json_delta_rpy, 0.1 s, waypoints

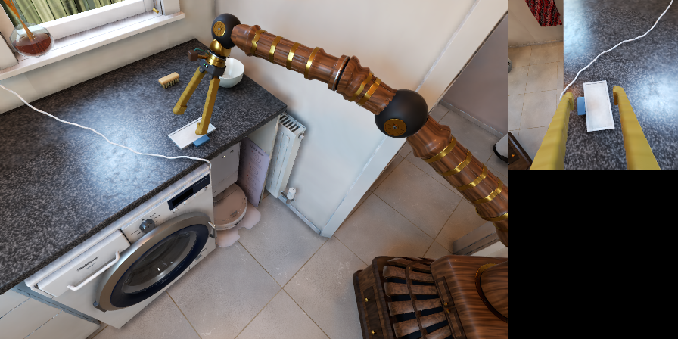R 1179 -473 979, 37 36 -86, 71 -71 2, 106. Camera 1001 256 1712, -6 -59 -81, -100 -2 9

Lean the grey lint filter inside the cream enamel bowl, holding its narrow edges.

{"arm": {"position": {"x": 6.0, "y": 0.1, "z": -4.0}, "rotation": {"roll": 0.2, "pitch": -0.5, "yaw": -0.3}}}
